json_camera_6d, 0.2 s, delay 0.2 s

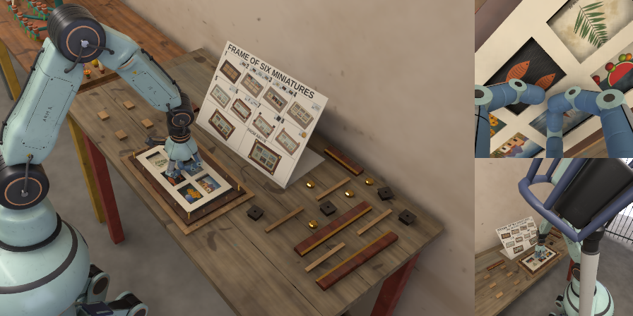R -169 36 1483, -5 65 76, 54 -62 57, 7, tips 0 -19 133, 2 1 130, -11 8 133. Base. Camera 1075, 1 -72 -69
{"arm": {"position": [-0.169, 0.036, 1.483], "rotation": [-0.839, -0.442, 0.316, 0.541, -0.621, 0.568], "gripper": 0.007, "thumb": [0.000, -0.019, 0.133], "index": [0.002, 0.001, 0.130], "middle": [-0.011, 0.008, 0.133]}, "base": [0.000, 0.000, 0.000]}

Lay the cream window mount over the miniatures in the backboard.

{"arm": {"position": [-0.169, 0.034, 1.482], "rotation": [-0.838, -0.447, 0.311, 0.541, -0.617, 0.571], "gripper": 0.000, "thumb": [0.000, -0.014, 0.130], "index": [0.001, 0.001, 0.130], "middle": [-0.008, 0.002, 0.129]}, "base": [0.000, 0.000, 0.000]}
